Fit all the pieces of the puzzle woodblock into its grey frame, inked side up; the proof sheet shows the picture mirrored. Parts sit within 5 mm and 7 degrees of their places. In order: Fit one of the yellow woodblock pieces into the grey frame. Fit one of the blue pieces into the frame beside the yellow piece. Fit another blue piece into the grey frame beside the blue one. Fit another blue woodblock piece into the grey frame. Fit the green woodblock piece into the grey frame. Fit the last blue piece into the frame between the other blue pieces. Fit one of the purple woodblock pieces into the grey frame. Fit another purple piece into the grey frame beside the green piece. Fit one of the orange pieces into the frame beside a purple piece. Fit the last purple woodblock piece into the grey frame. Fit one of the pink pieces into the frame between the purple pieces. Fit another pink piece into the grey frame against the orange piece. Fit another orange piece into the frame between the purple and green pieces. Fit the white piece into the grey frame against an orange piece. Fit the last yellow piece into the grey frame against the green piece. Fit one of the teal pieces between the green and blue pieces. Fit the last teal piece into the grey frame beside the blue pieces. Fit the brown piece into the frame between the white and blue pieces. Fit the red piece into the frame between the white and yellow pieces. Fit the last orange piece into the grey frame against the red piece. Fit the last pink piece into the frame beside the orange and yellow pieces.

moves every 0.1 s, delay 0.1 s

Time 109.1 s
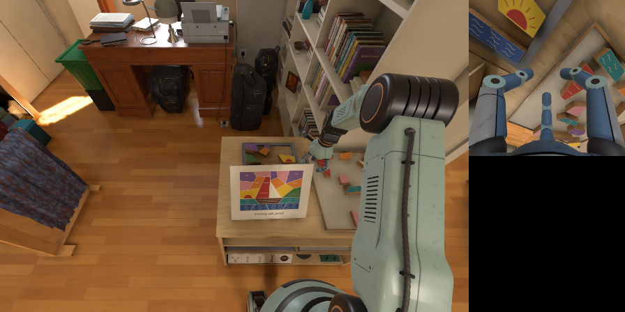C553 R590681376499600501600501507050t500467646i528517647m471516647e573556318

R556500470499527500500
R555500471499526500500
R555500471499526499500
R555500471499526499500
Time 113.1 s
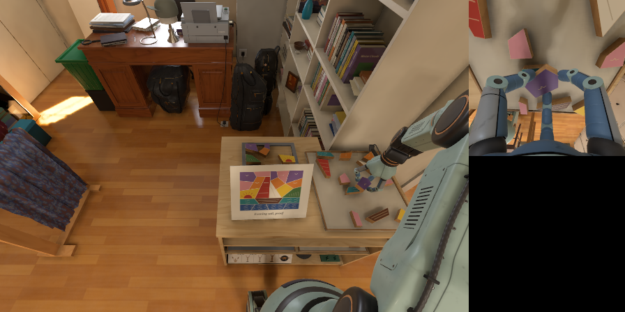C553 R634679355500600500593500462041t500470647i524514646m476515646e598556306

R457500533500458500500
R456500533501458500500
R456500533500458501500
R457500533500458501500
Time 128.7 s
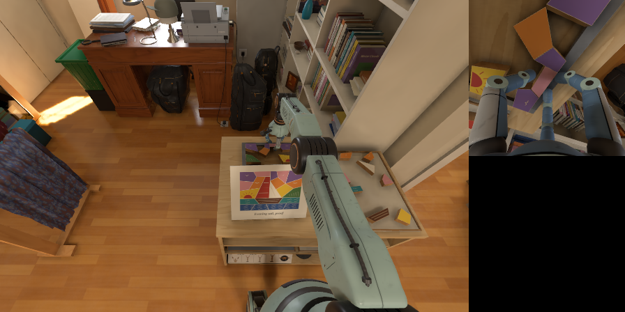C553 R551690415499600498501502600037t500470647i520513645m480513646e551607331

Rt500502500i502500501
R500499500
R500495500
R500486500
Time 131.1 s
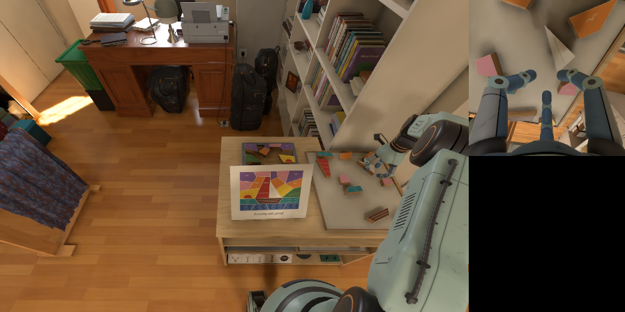C553 R656681369499600501595501469040t500472646i524514647m476514646e606577311

R532503486500516500500
R521508491500511499500
R511510495500506499500
R505507498
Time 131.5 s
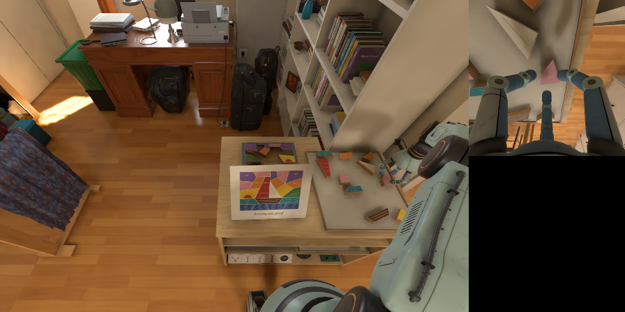C553 R668683363499600501587501450040t500472646i524514647m476514646e613584307

hold
hold
R499503498
R500507497
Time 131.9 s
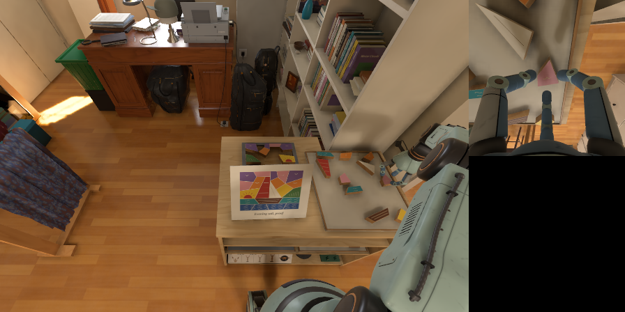C553 R669685363500600501586501449040t500472646i524514647m476514646e614586306

R501510498
R500512499
R499510500
R500507500
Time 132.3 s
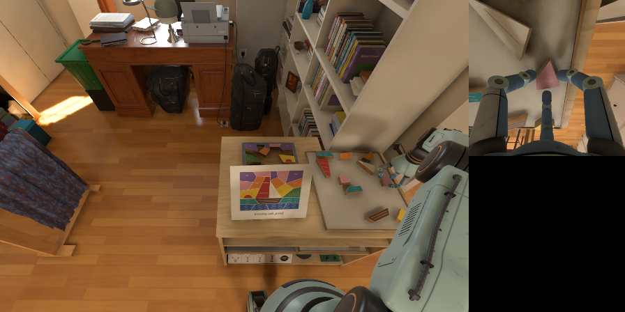C553 R669689362500600501586501449040t500472646i524514647m476514646e614588306

hold
R500501500
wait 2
Rt500505500i496497500m504498500
hold
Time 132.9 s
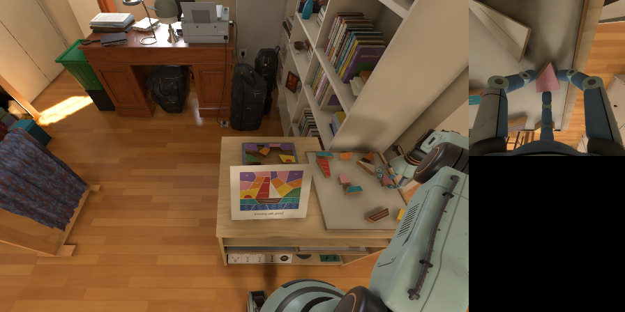C553 R669690362500600501586501449040t500472646i524514647m476514646e615589306

Ri496497500
Rt500501500i499499500m501500500
Rt500503499i495497498m505497498
Rt500507497i491495495m508495496
R500499500i491495496
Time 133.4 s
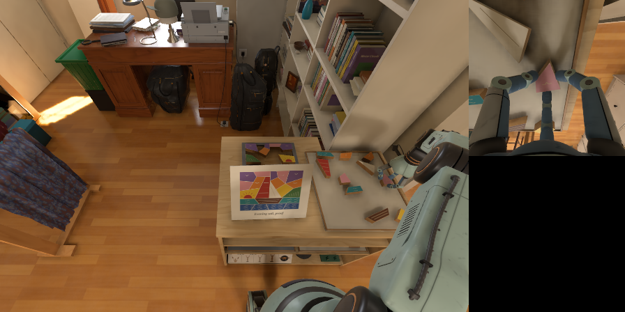C553 R669690362500600501586501449033t500476647i521512647m478513646e615589306

R500491500m508495497
R498481501500499500500t500507498
R488475505500493500500
R474477509499484500500
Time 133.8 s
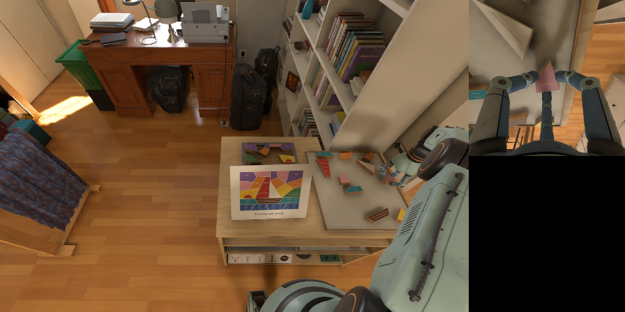C553 R668685362500600501587501450032t500476646i520512646m479512646e614586306

R460485514499475500500
R449493518500468500500
R444498519500466500500
R443499519500465500500
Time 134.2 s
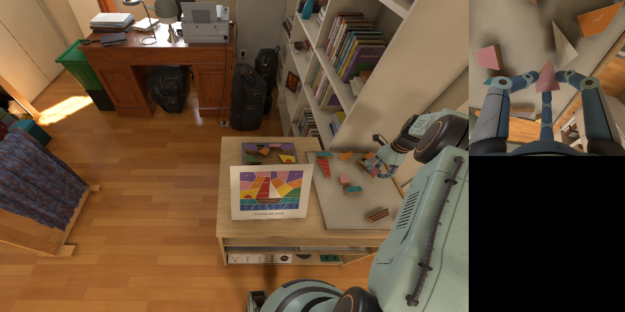C553 R650679369500600501599500489032t500476647i520512646m479512646e605573310

R443500520500465501500
R443500520500465501500
R443500520500464500500
R444499519500465500500
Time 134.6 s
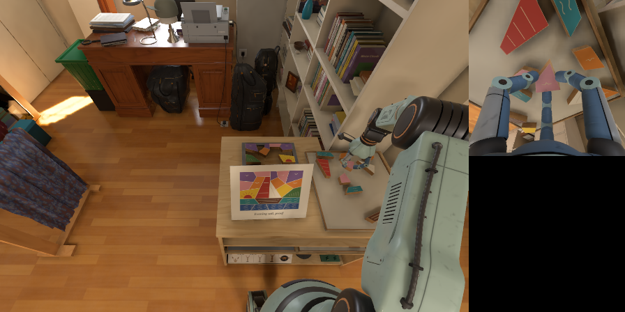C553 R624680378501600500591499541032t500476647i520512646m479512646e592567316

R443500519499465501500
R443500519499465501500
R444500520500465501500
R443500520500465500500
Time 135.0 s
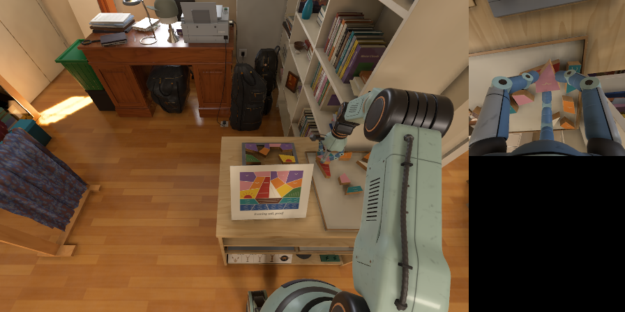C553 R600679387501600500557500582032t500476647i520512646m479512646e578565321

R444500520500465500500
R443500520500465501500
R444500520500466501500
R445500519500465501500
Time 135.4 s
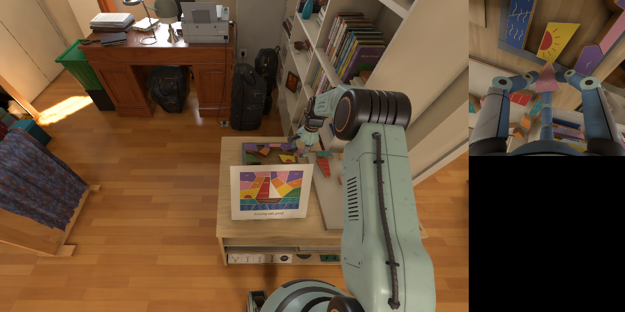C553 R575679396501600500508500600032t500476647i520512646m479512646e565567325

R444500519500465500500
R444500519500466500500
R449500518500468501500
R455500516500472501500
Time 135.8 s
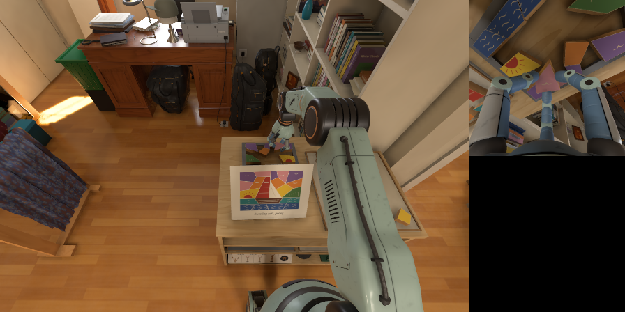C553 R550679404501600500456501590032t500476647i520512646m479512646e552574328

R462501514500476500500
R468502511500480500500
R478505507500486500500
R487508504500492501500
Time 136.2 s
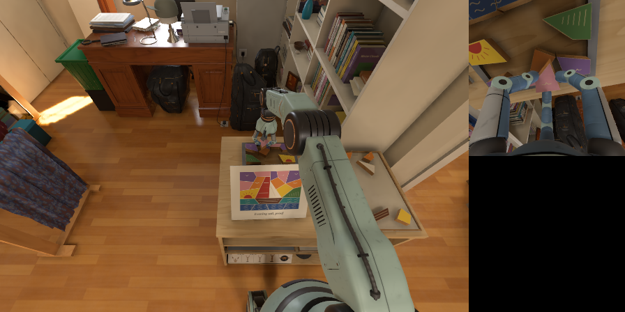C553 R535680410502600500428501570032t500476647i520512646m479512646e543584330

R495506503
R499503501
Rt500507497i493494497
hold
